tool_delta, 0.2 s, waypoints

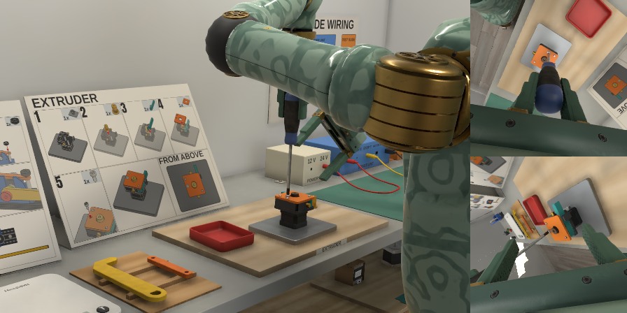R 170 302 1348, -62 65 -44, 61 75 25, 90. L 116 195 1269, 0 100 0, -90 0 43, 29. Base. Camera 450, 1 22 98, 100 -4 0

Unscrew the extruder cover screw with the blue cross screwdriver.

R500500500 L500500495499500516471 B500500500
